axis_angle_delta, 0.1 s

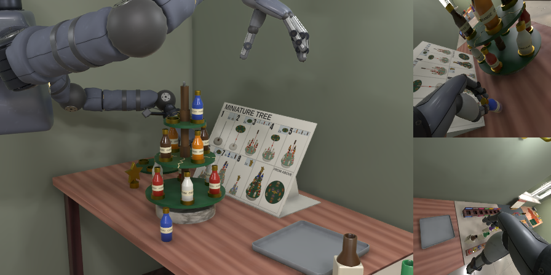R 554 -356 1294, 0 0 -100, 90 -45 0, 96, tips 15 -12 123, 21 106 124, 4 106 125, -13 107 122, -28 104 102. L 568 271 872, 0 0 -100, -42 91 0, 11, tips 14 -32 124, 25 -58 125, 6 -58 125, -10 -43 56, -22 -42 51. Base. Camera 34 -1324 1409, 35 90 -26, 93 -36 0

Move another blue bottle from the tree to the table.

right position: 0.0 0.0 0.0; thumb: 0.0 0.0 0.0
left position: 0.0 0.0 0.6; rotation: 0.21 0.85 0.49 0.1; gripper: 1.5; thumb: 0.0 0.3 0.0; index: 0.0 -0.4 0.0; middle: 0.0 -0.2 0.0; ring: 0.0 0.1 0.0; little: 0.1 0.1 0.1
base: 0.0 0.0 0.0
